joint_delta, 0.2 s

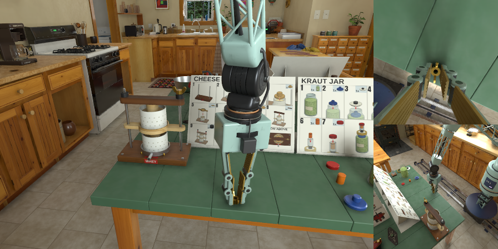R joints 26 51 108 0 21 136, 696 -323 27, 0 0 -100, 31 -95 0, 21. Torso joints 144. Base. Camera 132 -280 491, 90 15 -40, 16 -99 -2

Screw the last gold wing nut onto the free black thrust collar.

R500498501500501500479 B500500500
